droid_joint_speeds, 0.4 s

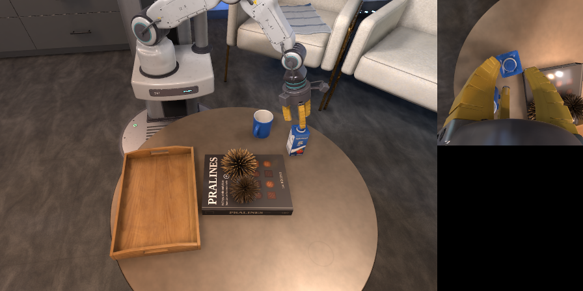R joints -61 54 85 25 152, 333 489 596, 13 24 -96, 99 -3 13, 52. Torso joints 245. Camera 998 128 1258, -66 7 -75, 12 99 -1

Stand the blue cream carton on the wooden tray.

[0.02, -0.07, 0.94, -1.63, -0.67, 0.00, 0.000]
